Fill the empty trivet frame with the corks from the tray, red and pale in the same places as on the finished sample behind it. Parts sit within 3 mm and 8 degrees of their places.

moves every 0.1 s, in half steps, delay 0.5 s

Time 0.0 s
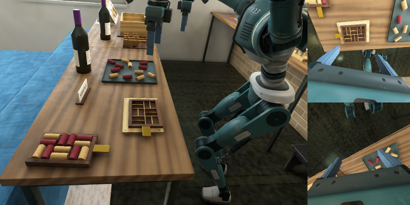C534 R545563522500600500479500402110e583520586 L505555413500600500521500598110e569497375

hold
B501502503
B503506510
B506511519
B508517529
B511523539
B513528547
B514532553
B515535558
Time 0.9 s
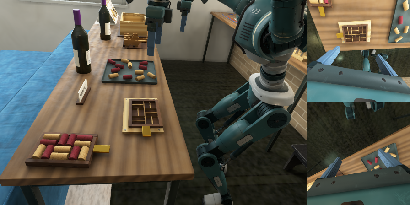C534 R543563520500600500481500402110e581520585 L505555410500600500519500598110e570497373

B516536561
B517537563
B517538564
B517537563
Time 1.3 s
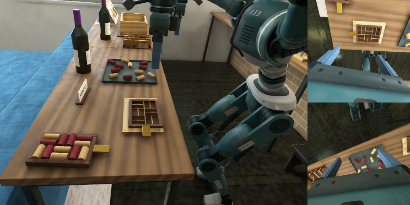C534 R532563499500600500493500400110e564520570 L507555385500600500507500600110e575497359

B516535560
B514533555
B513529548
B511524541
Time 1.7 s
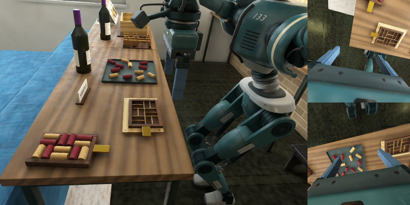C534 R520563465500600500511500401110e539520542 L516555349500600500489500599110e588497336

B509519533
B507514524
B504508514
hold
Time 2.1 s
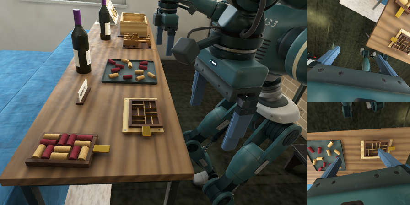C534 R514563432500600501528501404110e519520509 L531555316500600500472500596110e604497316

hold
hold
hold
hold
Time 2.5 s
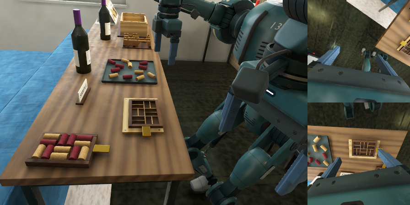C534 R514563414500600501537501407110e511520490 L541555301500600500464500593110e615497305

hold
hold
R489510513500508500460
R475522528500518500460
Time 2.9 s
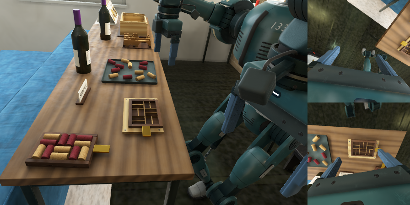C534 R514563414500600500537500407110e510520488 L541555301500600500463500593110e616497305

R462534541500528500460
R455542551500534500460
R447548558500536500465
R442552563500536500500
R440554567500536500500
